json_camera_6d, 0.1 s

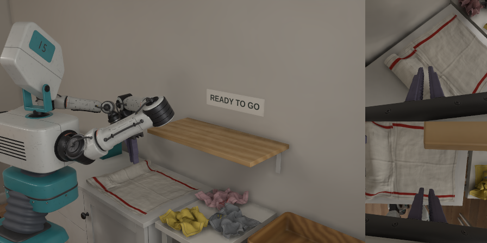R -205 163 1618, 8 93 36, 62 23 -75, 13. L -241 156 1886, 48 88 6, 10 1 -99, 13. Base. Camera 839, -1 -96 -29
{"right": {"position": [-0.205, 0.163, 1.618], "rotation": [0.782, -0.283, 0.555, 0.617, 0.233, -0.751], "gripper": 0.013}, "left": {"position": [-0.241, 0.156, 1.886], "rotation": [0.872, -0.481, 0.086, 0.103, 0.010, -0.995], "gripper": 0.013}, "base": [0.000, 0.000, 0.000]}

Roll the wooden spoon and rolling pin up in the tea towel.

{"right": {"position": [-0.196, 0.159, 1.604], "rotation": [0.796, -0.251, 0.552, 0.602, 0.227, -0.765], "gripper": 0.013}, "left": {"position": [-0.250, 0.157, 1.880], "rotation": [0.854, -0.520, -0.025, -0.038, -0.014, -0.999], "gripper": 0.013}, "base": [0.000, 0.000, 0.000]}
